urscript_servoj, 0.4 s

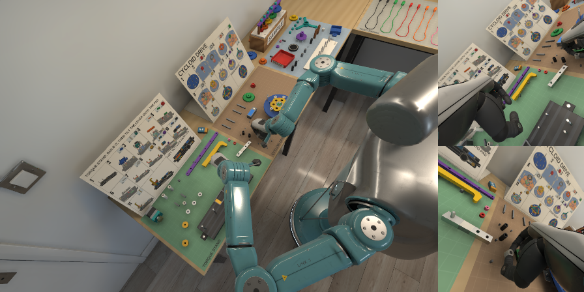R joints 95 11 -97 101 47 -97 112, 525 -19 11, 0 0 -100, 93 -37 0, 2, tips 18 34 106, 18 57 108, 7 44 66. L joints 105 63 -86 118 70 -66 42, 537 240 125, 0 0 -100, -96 30 0, 10, tips 17 -29 107, 17 -64 108, 7 -44 74. Torso joints 209. Base. Camera 286 461 916, 36 -33 -87, -82 -55 -13
servoj([1.6546, 0.1969, -1.6883, 1.7576, 0.8126, -1.6985, 1.9499]) # right
rq_move(249) # right
set_thumb([0.018, 0.034, 0.106]) # right
set_index([0.018, 0.057, 0.108]) # right
set_middle([0.007, 0.044, 0.066]) # right
servoj([1.8285, 1.1006, -1.5000, 2.0588, 1.2207, -1.1551, 0.7326]) # left
rq_move(229) # left
set_thumb([0.017, -0.029, 0.107]) # left
set_index([0.017, -0.064, 0.108]) # left
set_middle([0.007, -0.044, 0.074]) # left
set_torso([0.209])
set_base([0.000, 0.000, 0.0000])

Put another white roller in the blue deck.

servoj([1.7506, 0.2279, -1.5880, 1.8126, 0.9130, -1.7644, 1.8741]) # right
rq_move(255) # right
set_thumb([0.018, 0.036, 0.105]) # right
set_index([0.019, 0.054, 0.106]) # right
set_middle([0.007, 0.044, 0.065]) # right
rq_move(228) # left
set_thumb([0.017, -0.029, 0.106]) # left
set_index([0.017, -0.065, 0.108]) # left
set_middle([0.007, -0.044, 0.073]) # left
set_base([0.000, 0.000, 0.0002])
